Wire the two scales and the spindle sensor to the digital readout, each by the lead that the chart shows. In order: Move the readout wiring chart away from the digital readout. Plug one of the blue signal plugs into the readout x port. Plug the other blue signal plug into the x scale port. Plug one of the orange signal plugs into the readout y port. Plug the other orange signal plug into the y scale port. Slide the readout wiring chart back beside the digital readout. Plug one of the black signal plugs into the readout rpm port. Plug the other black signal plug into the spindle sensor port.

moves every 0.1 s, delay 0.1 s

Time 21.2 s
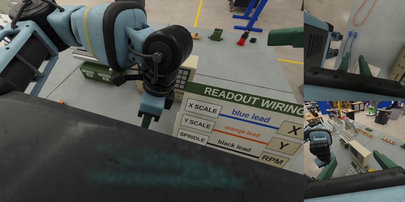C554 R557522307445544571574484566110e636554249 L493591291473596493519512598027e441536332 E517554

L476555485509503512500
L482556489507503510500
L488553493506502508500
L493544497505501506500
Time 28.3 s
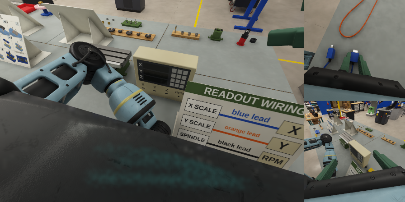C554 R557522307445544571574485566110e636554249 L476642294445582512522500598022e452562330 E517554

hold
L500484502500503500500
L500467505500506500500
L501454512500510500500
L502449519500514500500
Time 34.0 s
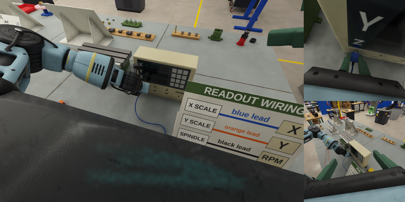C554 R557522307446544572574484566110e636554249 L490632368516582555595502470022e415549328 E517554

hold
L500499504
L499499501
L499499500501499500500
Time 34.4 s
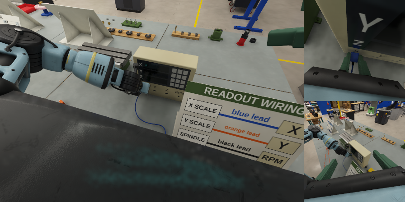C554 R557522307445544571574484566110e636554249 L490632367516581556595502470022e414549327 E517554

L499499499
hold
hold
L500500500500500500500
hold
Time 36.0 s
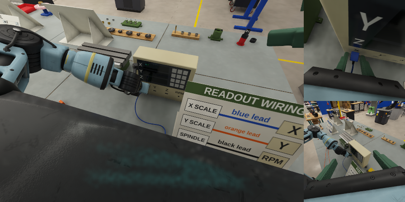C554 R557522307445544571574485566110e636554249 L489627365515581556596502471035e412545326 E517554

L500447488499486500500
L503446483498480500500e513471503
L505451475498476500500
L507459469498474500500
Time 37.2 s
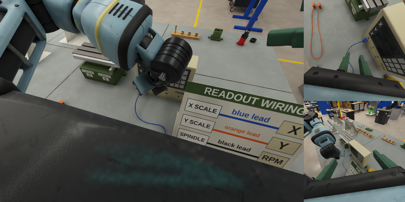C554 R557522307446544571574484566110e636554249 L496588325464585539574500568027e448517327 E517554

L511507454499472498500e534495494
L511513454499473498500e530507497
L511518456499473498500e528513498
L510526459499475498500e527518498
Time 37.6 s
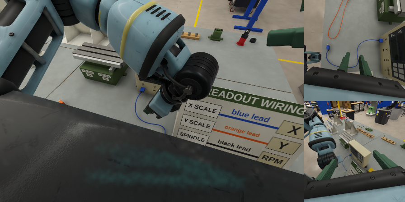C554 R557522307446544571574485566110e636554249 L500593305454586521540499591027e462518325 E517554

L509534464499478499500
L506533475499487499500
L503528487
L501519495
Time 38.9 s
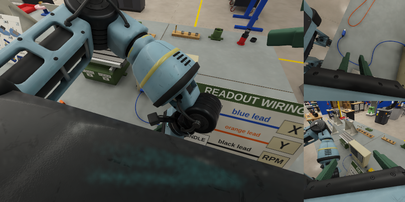C554 R557522307445544571574485566110e634554248 L503610291452587508516500599027e470529324 E517554

B471526500
B469528500
B471527500
B476522500
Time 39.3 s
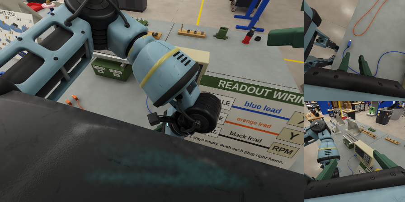C554 R557522307446544572574484566110e636554249 L504610291452587508516500599027e472529326 E518554

B484514500
B493506500
hold
hold
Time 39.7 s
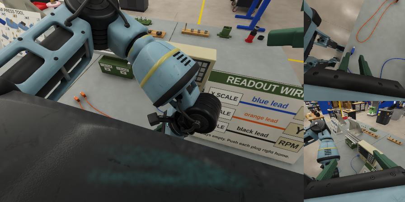C554 R557522307446544572574484566110e636554249 L504610291452587508516500599027e472529326 E518554

hold
hold
hold
hold
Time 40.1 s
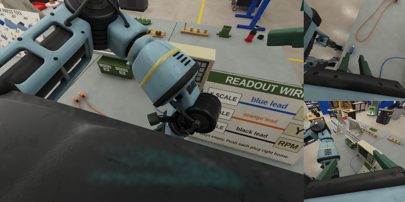C554 R557522307446544571574484566110e636554249 L504610291452587508516500599027e472529325 E518554

hold
L501512501
L501526501
L500537501500501500500
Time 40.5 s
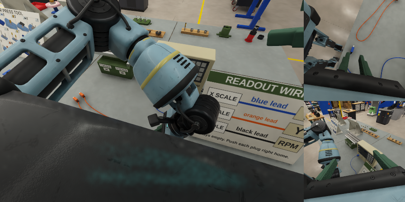C554 R557522307445544571574485566110e636554249 L504615291452587508516500599027e473533325 E517554

L501539501
L501528501
L500512500
L500503500
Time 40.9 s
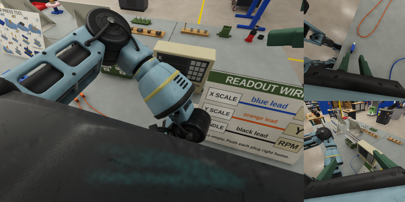C554 R557522307446544571574484566110e636554249 L504627292452587508516500599027e475541325 E517554

hold
L500500500
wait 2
L488510500500505500500
L477519499500510500500
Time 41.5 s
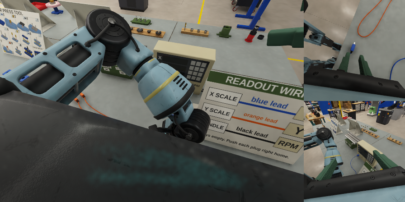C554 R557522307445544571574484566110e636554249 L504628292452587509517500598027e475541325 E518554

L477520499500509500500
L484516500500506500496
L491514501500503500500
L495513501
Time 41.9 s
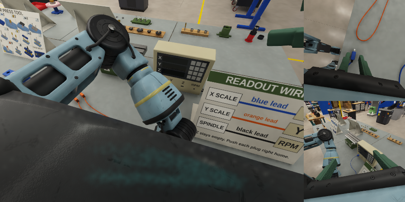C554 R557522307445544571574484566110e636554249 L495636291453587514529500596023e473545326 E518554

L497508501
hold
hold
L500500500500500500485
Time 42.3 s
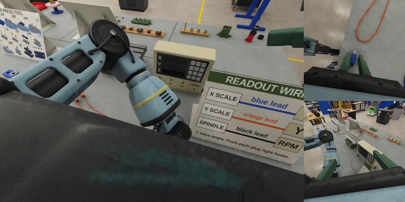C554 R557522307446544571574484566110e636554249 L494639292454587514529500596023e472546326 E517554

hold
hold
hold
L500499500
L500494500500501500496
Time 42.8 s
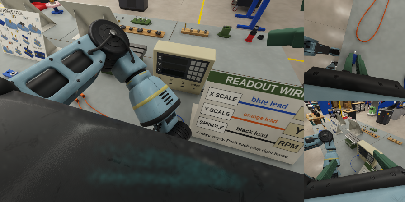C554 R557522307445544571574485566110e636554249 L494638292453587514529500596012e472546326 E517554

L501489501
L504490511
L507493521
L508497525
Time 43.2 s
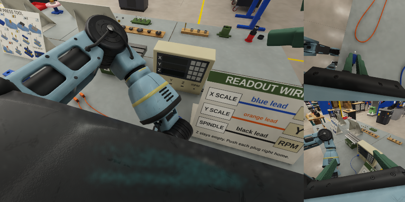C554 R557522307445544571574484566110e636554249 L495635295454587515530500595012e470543327 E517554

L508500526
L508506526
L507511523501500499500e500502500
L504510513508500497500
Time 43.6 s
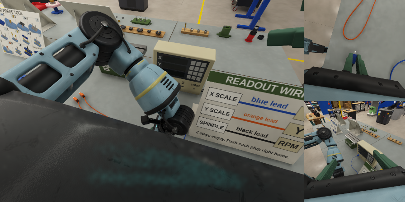C554 R557522307446544571574484566110e636554249 L499636306453587514530500595012e469543328 E517554

L501505503515500495500
L499501496518500494500
L499500495519500494500
L499500496519500495500
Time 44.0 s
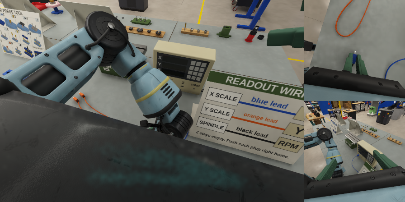C554 R557522307445544571574484566110e636554249 L499638307460585533529477593012e475542325 E517554

L499500497518500495500e516511493
L498501497518500495500e511519494
L498501496519500495500
L499501496519500494500
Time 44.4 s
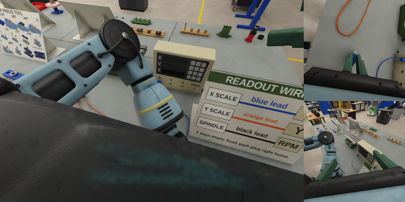C554 R557522307445544571574485566110e636554249 L498638306467576556526450583012e482548321 E517554

L499502496517500495510
L500501498511500497503
L500501499502500499497
L498501497492500502500
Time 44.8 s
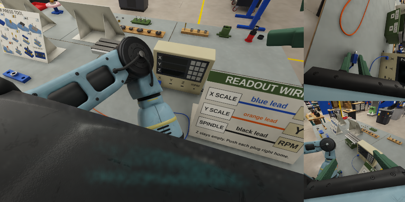C554 R557522307445544571574485566110e636554249 L498639305471565570522433571016e488552318 E517554

L497501495485500505504
L498501493482500506500
L498501491481500506504
L498502492481500505500
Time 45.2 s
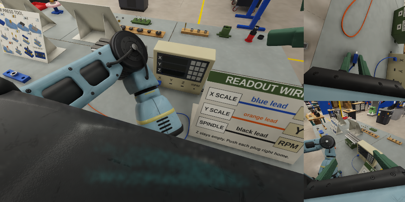C554 R557522307445544571574484566110e636554249 L498639302466577555526452584026e481549322 E517554

L498502493481500505506
L499499496482500506500
L500496499482500506505
L502495506481500505500
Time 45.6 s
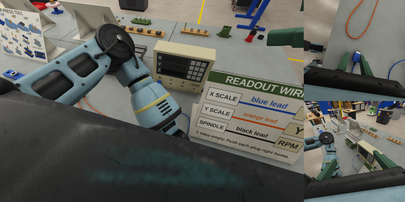C554 R557522307445544571574485566110e636554249 L497639300459585532529479593037e473547326 E518554

L503496512482500505500
L503498510489500503500
hold
hold
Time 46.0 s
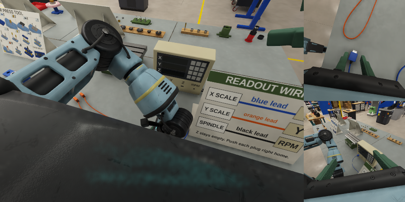C554 R557522307446544571574485566110e636554249 L498638303454588514530501595037e468547328 E518554

hold
hold
hold
hold
L500501499500504499500
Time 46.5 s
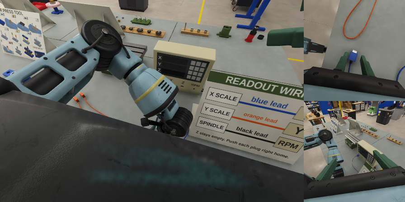C554 R557522307445544571574484566110e636554249 L498638303454588514530500595037e468547328 E517554

L499503499499509497500
L499504499499511497500
L499505499499510497500
L499506499499507498500
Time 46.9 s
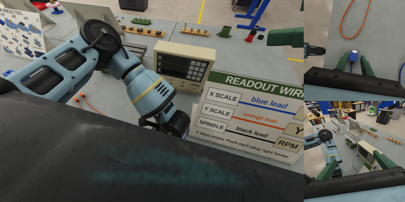C554 R557522307445544571574484566110e636554249 L498639303460590519543500590037e467547328 E518554

L499508500
L500507500
hold
L501501500
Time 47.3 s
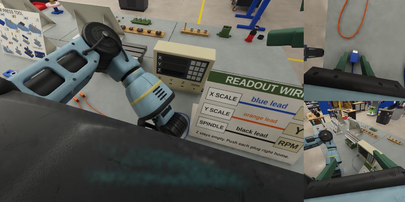C554 R557522307445544571574485566110e636554249 L497642303461590520545500589037e467549328 E517554

L500500500500500500462
L500500500
hold
hold
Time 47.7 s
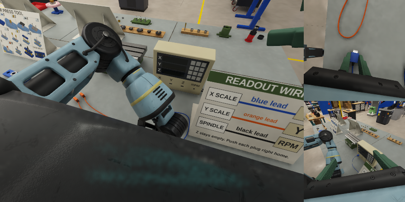C554 R557522307445544571574484566110e636554249 L497642303461590520545500589023e467549328 E517554

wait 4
L499483500
L498464501
L496449503
L492442505
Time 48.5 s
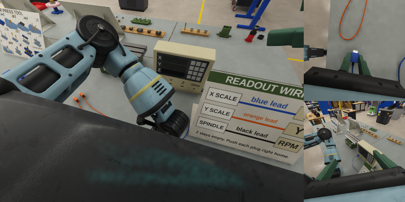C554 R557522307445544571574484566110e636554249 L497632303461590520545500589023e463539329 E517554

L487440510e472455501
L483442514e465456498
L477445520e457461496
L473449525e450466494
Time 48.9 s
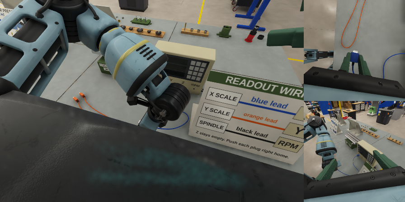C554 R557522307445544571574484566110e636554249 L491606308461590520545500589023e447520329 E517554

L469457531500500500500e446476492
L466463538500503500500e444481488
L464472544501509501500e445490487
L464480549502516502500e448498486
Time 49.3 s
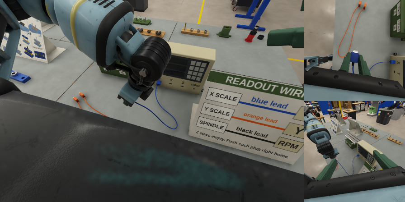C554 R557522307445544571574484566110e636554249 L477588322462590521549500587023e423512324 E517554

L465488553502521503500e452505486
L466494556503524503500e454509485
L468502556503527502500e457514485
L471507557504528502500e460517485
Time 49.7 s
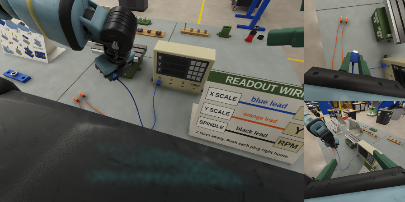C554 R557522307445544571574485566110e636554249 L462583345468588534574500568023e403516317 E518554

L473513556504528502500e467520486
L476518554504529502500e470521486
L479524552504529501500e473529488
L481531550504529500500e479530491
